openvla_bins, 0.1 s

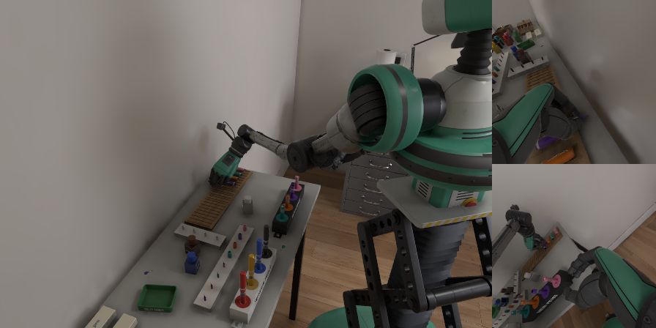R 283 2 1370, -71 59 -37, -51 -7 86, 26, tips 15 27 124, 24 67 125, 6 68 125, -10 40 67, -21 39 60. L -122 65 1428, -36 67 65, 46 -48 75, 0, tips 15 -37 124, 17 -54 126, 6 -44 68, -10 -40 60, -21 -40 55. Base. Camera 840, 0 -84 -54

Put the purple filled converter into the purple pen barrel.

128 128 128 128 128 128 68 128 128 128 128 128 128 128 128 128 128 128 128 128 128 128 128 128 128 128 128 128 0 128 128 128 128 128 128 128 128 127 128 127 127 128 127 127 128 128 128
